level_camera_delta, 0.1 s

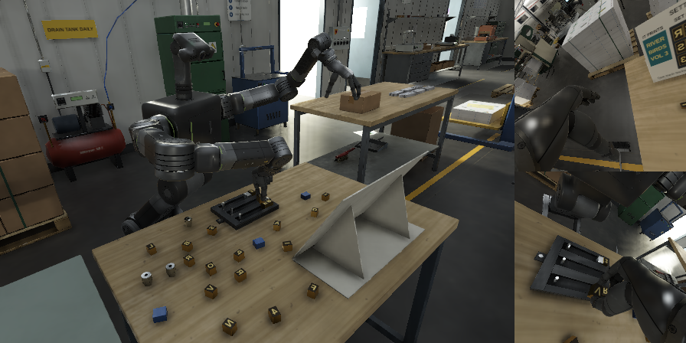R -7 524 924, 0 100 0, -40 0 92, 10, tips 15 30 124, 15 66 125, 7 45 63, -10 43 56, -22 42 51. L 328 256 1233, 0 100 0, -88 0 47, 96, tips 15 12 123, 21 -106 124, 4 -106 125, -13 -107 122, -28 -104 102. Base. Camera 612, -2 42 91, 100 4 0

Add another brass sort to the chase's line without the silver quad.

R498512521500474500490t501514496i502485496m500500500r500500500l500500500 L500500501 B500500500
